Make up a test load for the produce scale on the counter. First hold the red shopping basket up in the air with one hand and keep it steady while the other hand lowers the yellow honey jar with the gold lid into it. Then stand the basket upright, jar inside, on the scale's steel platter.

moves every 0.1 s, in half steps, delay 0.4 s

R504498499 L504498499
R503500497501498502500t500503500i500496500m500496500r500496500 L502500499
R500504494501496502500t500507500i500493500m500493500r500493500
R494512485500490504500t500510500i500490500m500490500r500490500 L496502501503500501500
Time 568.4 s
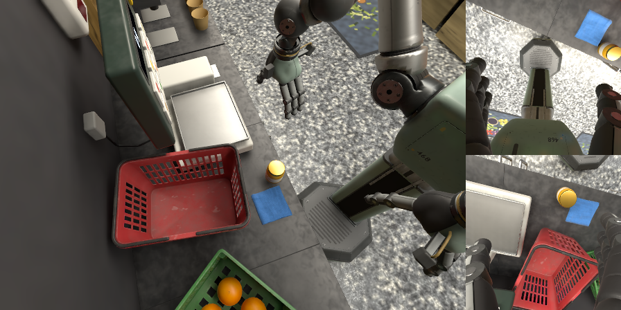C564 R527632363500600500560500420126t500425645i523574647m500574647r477574647e585559413 L578618266500600501440499580126t500576645i523426647m500426647r477426647e653549243

R488520474499484509500t500511500i500490500m500490500r500490500 L489504500503500503500
R483530466500478513500t500509499i500490499m500490499r500490499 L485506499503500503500
R478536457501472515500t500507499i500489499m500489499r500489499 L481506501503500503500
R476540451502468516500t500506500i500489500m500489500r500489500 L478508499506498504500
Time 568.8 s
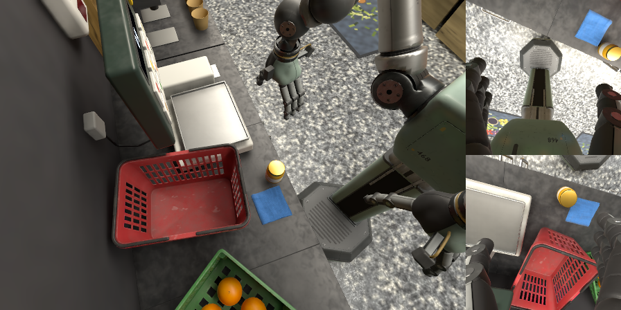C564 R526633362499600500562501421121t500429645i523568647m500568647r477568647e584559412 L578618266500600501440499580126t500576645i523426647m500426647r477426647e653549244

R476540451504468518500t500506500i500489500m500489500r500489500 L477510500506498504500
R478538451504468518500t500507500i500489500m500489500r500489500e452518486 L477508500506500504500
R478536451504468518500t500508500i500488500m500488500r500488500e450520486 L478508499504500505500
R478536453504468518500t500509500i500488500m500488500r500488500e452518479 L477508502504498505500
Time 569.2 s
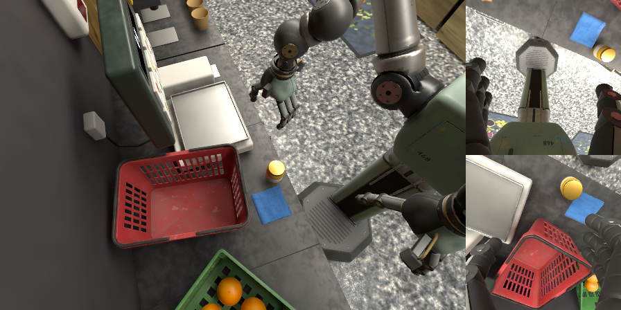C564 R521641354490599500575507434098t500440645i523555646m500555646r477555646e579561412 L573620267498600504440496580126t500576645i523426647m500426647r477426647e651550242

R480534452505468519500t500510500i500495500m500495500r500495500e455516476 L477508502506498504500
R481532449507468519500t500510500i500495500m500495500r500495500e458512468 L477508500506500504500
R481530449507468519500t500510500i500496500m500496500r500496500e456514467 L477508500506500504500
R482528451507468519500t500510500e460512466 L478510499504498505500
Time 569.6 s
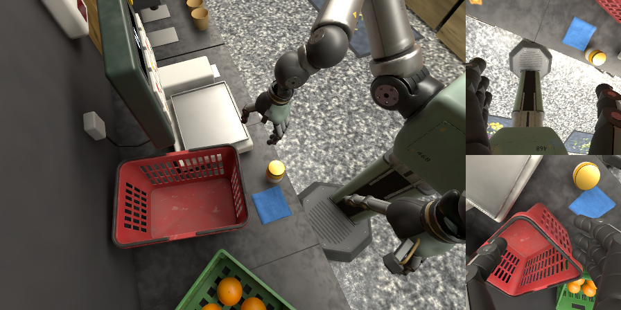C564 R515650343477597500587520455078t500446645i523542646m500542646r477542646e570564408 L567622267495600507439491579126t500576645i523426647m500426647r477426647e647553240

R485530452509468518500t500501500i500499500m500499500r500499500e462510461 L477510502504498505500
R485528452509470518500t500507499i500495500m500495500r500495500e460516461 L477508502506500504500
R485526452507470519500t500501500i500499500m500499500r500499500e461520463 L479506501506500504500
R489522459506474517500t500505500e463524469 L482508502503498503500
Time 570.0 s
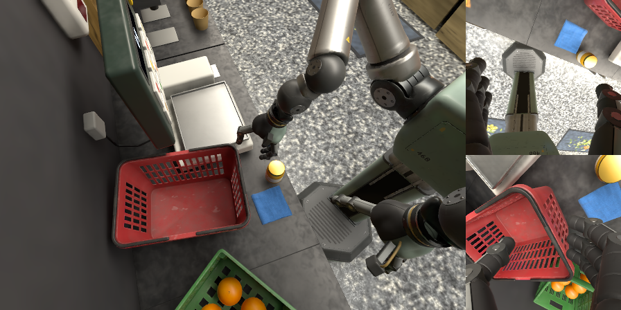C564 R509657332464593498591534478061t500457645i523536647m500536647r477536647e560567401 L561624267492599512439486578126t500576645i523426647m500426647r477426647e643556238

R492518467507478514500t500507499i500498499m500498499r500498499e470520471 L485506501503498503500
R495512476504484511500t500503500i500501500m500501500r500501500e479514478 L492504501
R498506484503490508500e484512487 L496502500
R501502491501494504500e488510492 L500500500501500502500
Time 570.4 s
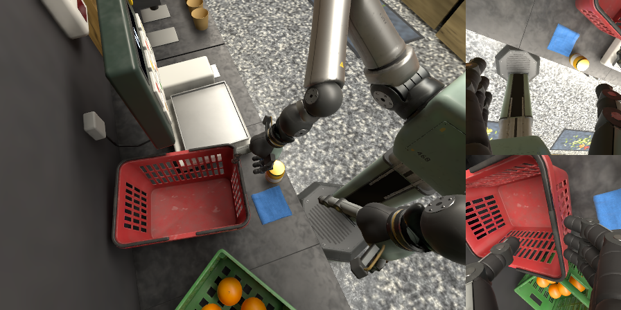C564 R505664321453588494588547502054t500461645i523533647m500533647r477533647e552569393 L555626267489598515439482577126t500576645i523426647m500426647r477426647e640558236

Re494506496
hold
hold
hold
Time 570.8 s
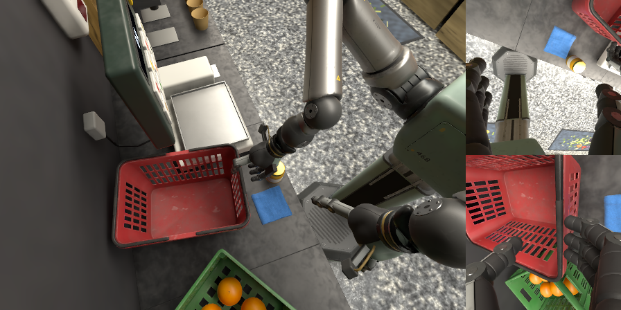C564 R503667316448585492584553513051t500465645i523533647m500533647r477533647e547573388 L553628267488598516439480576126t500576645i523426647m500426647r477426647e638560236

hold
R504498500 L506496500
R506496500 L508496499
hold
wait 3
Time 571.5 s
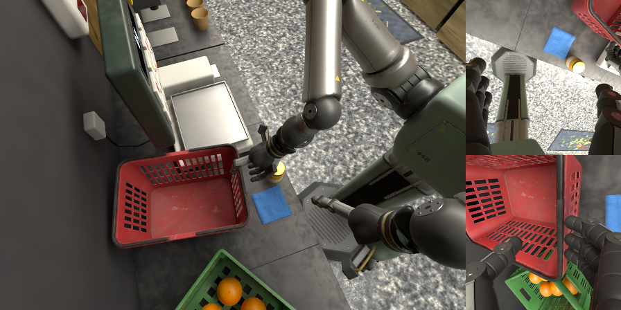C564 R503667316448585491584553514051t500465645i523534647m500534647r477534647e547573388 L553627267488598516439480576126t500576645i523426647m500426647r477426647e638560236

R504508499t500504500i500497500m500497500r500497500
R503520497t500505500i500495500m500495500r500495500
R500538494t500505500e476522481
R497554491t500505500i500495500m500495500r500495500e463542482
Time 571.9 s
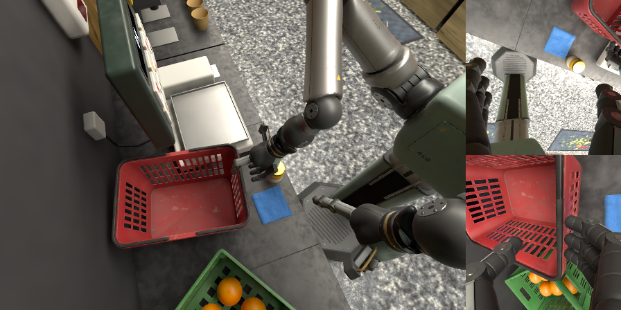C564 R503666316448585491584553514051t500465645i523534647m500534647r477534647e547573388 L553627267488598516439480576126t500576645i523426647m500426647r477426647e638560236

R493574494t500505500i500495500m500495500r500495500e459550477
R490586497t500505500i500495500m500495500r500495500e462548471
R489578498t500506500i500495500m500495500r500495500e469542473
R490562497t500505500i500495500m500495500r500495500e476534477
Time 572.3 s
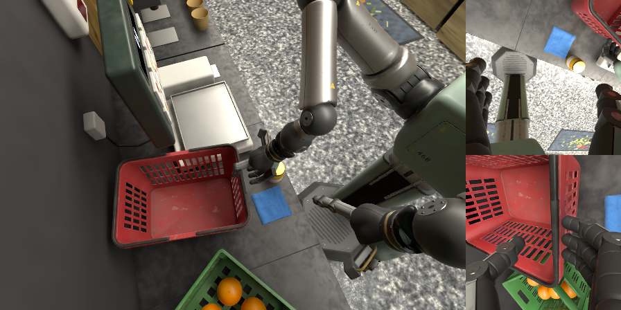C564 R503673315448585492584553514043t500468645i523530647m500530647r477530647e545575386 L553627267488598516439480576126t500576645i523426647m500426647r477426647e638560236

R495540498t500505500i500495500m500495500r500495500e484526485
R498524501t500505500i500495500m500495500r500495500
Rt500505500i500495500m500495500r500495500
R503500501t500505500i500495500m500495500r500495500
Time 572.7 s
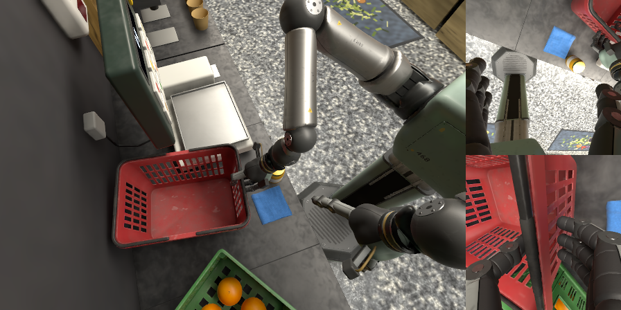C564 R500691314448585492584553514032t500474645i523524647m500524647r477524647e537585381 L553627267488598516439480576126t500576645i523426647m500426647r477426647e638560236

Rt500505500i500495500m500495500r500495500
Rt500505500i500495500m500495500r500495500
Rt500505500i500495500m500495500r500495500
Rt500505500i500495500m500495500r500495500
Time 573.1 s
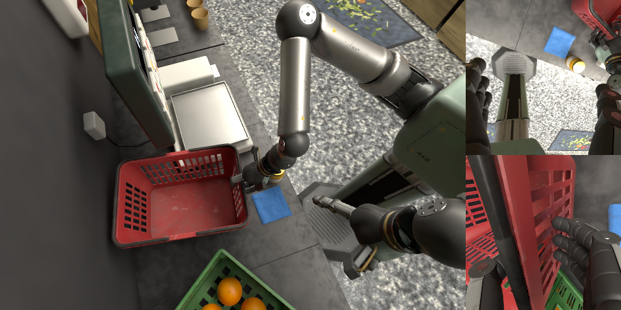C564 R499695314448585491584553514021t500479645i523518647m500518647r477518647e534589379 L553627267488598516439480576126t500576645i523426647m500426647r477426647e638560236

Rt500505500i500495500m500495500r500495500
Rt500505500i500495500m500495500r500495500
Rt500505500i500495500m500495500r500495500
Rt500503500i500499500m500499500r500499500
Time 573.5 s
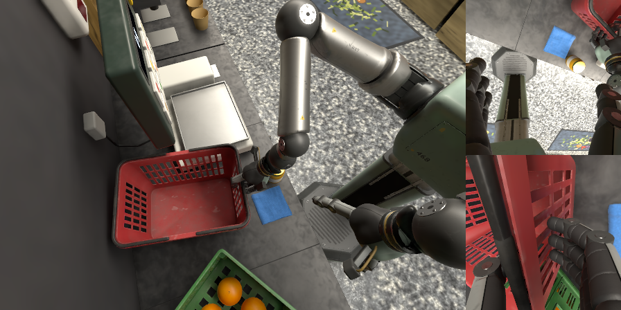C564 R499696314448585491584553514011t500485645i523513647m500513647r477513647e534589379 L553627267488598516439480576126t500576645i523426647m500426647r477426647e638560236

Rt500509495i500495497m500495497r500495497
Rt500519490i500490495m500490495r500490495
Rt500525485i500486493m500486493r500486493
hold
Ri500486494m500486494
